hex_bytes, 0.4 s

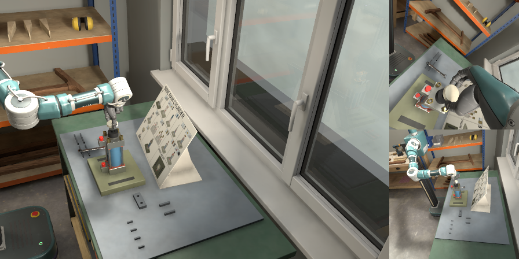R -277 863 1308, 3 100 0, -44 1 90, 36, tips 15 20 125, 24 71 125, 7 71 125, -10 43 56, -22 42 51. Base. Camera 1920, 3 56 83, 100 -6 0

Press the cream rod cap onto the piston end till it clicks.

80580282E800800800C6F80680D7FF800800800800800800800800800800800800800800800
